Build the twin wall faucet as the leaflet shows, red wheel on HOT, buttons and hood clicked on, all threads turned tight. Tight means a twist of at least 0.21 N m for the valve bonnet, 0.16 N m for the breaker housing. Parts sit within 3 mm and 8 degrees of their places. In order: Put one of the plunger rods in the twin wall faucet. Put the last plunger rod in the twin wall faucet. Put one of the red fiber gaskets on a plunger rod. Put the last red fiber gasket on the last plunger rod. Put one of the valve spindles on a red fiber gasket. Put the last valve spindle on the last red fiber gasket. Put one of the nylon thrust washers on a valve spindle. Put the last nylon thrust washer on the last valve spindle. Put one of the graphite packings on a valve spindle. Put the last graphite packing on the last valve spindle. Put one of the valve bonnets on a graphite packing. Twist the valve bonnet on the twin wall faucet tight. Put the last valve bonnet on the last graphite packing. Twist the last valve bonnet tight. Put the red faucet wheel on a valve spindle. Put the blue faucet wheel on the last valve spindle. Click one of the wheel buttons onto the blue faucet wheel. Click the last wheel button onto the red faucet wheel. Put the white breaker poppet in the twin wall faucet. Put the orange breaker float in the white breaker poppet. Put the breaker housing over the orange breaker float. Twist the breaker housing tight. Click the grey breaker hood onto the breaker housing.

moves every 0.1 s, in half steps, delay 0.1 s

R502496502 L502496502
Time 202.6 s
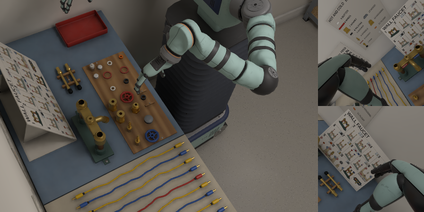C559 R454780516500600500419500442080t513490603i518589604m503590605e478791578 L519765427500600500581500558080t513510603i518411604m503410605e606751425

B500504499
B501515496
B502529493
B502541490
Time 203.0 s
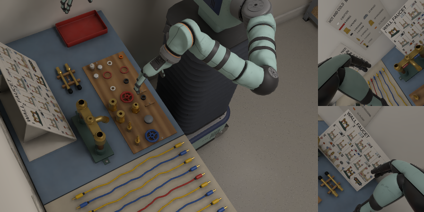C559 R454780515501600499418500443080t513490603i518589604m503590605e479791576 L520765426500600500582500557080t513510603i518411604m503410605e606751422

B502550487
B503556486
B504558486
B503556486
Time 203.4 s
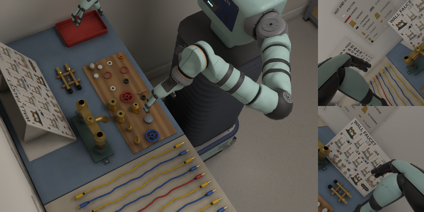C559 R467779499500600500416500446080t513490603i518589604m503590605e491791562 L529765407500600501584500554080t513510603i518411604m503410605e613751404

B503549487
B502540490
R498498512 B501528493
B501514496
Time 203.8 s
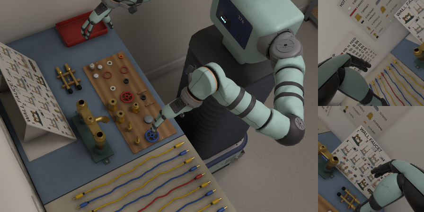C559 R475780486500600501414501449080t513490603i518589604m503590605e503791548 L534766392500600501586500551080t513510603i518411604m503410605e618751385

hold
hold
hold
hold
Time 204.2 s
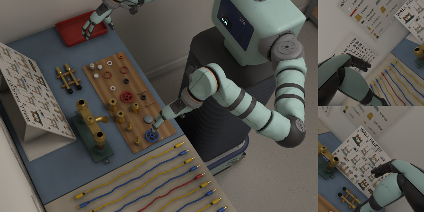C559 R475780487501600500414500449080t513490603i518589604m503590605e505791546 L533765392500600500586500551080t513510603i518411604m503410605e619750381

hold
hold
hold
hold
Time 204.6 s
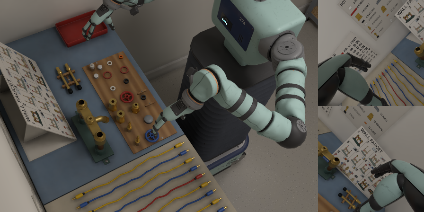C559 R476780485500600500414500449080t513490603i518589604m503590605e505791545 L534766391500600501586500551080t513510603i518411604m503410605e619751381

hold
hold
R504486501e478450549 L504488503e504480503
R506472499e464376602 L504474501e514450504
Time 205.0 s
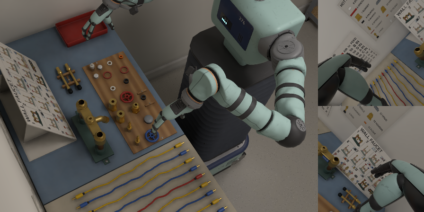C559 R476780485501600500414501449080t513490603i518589604m503590605e505791545 L534765392500600500586500551080t513510603i518411604m503410605e619751381

R505460505e475336605 L504460503e515434506
R503460509e494346578 L503460507e511438508
R501474506e502384551 L504474503e505458505
R498490502e504426529 L500490498e504480503
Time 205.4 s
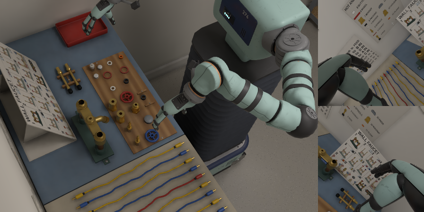C559 R476772486499600501414500449080t513490603i518589604m503590605e499759565 L534758392500600500586500551080t513510603i518411604m503410605e622738383

R496500499e502468514
hold
hold
hold
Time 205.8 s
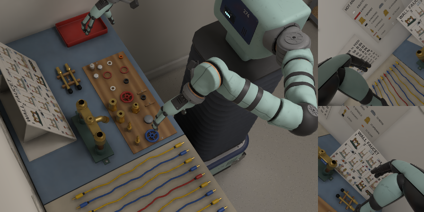C559 R476772485500600500414500449080t513490603i518589604m503590605e500749569 L533758391500600500586500551080t513510603i518411604m503410605e623735383

R505496505
R508500503500498500500
R510510502500492500500e499530494
R514524502500486500500e501560496
